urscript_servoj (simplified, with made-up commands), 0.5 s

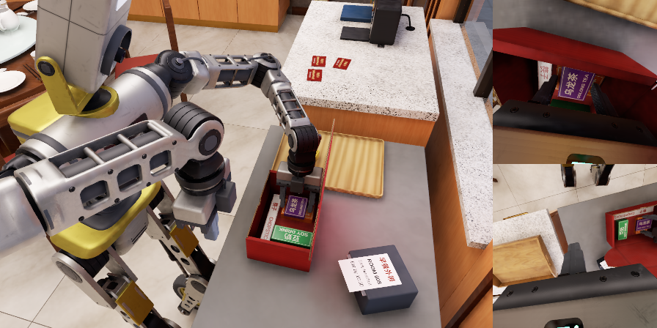R joints 134 31 -109 113 -54 82 -118, 347 -91 1112, 0 0 -100, -19 98 0, 0. L joints 50 63 -68 114 73 -78 -31, 380 246 837, 3 -14 -99, 98 19 0, 64. Torso joints 415. Base. Camera 579 -376 1600, -36 64 -69, 89 46 -4
right: servoj([2.3351, 0.5442, -1.9031, 1.9683, -0.9420, 1.4340, -2.0649])
right: rq_move(255)
left: servoj([0.8806, 1.0929, -1.1825, 1.9920, 1.2697, -1.3584, -0.5334])
left: rq_move(107)
set_torso([0.415])
set_base([0.000, 0.000, 0.0000])

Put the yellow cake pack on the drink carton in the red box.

left: servoj([0.9171, 1.1435, -1.1441, 2.0637, 1.3288, -1.4123, -0.5159])
left: rq_move(108)
set_base([0.000, 0.000, -0.0001])
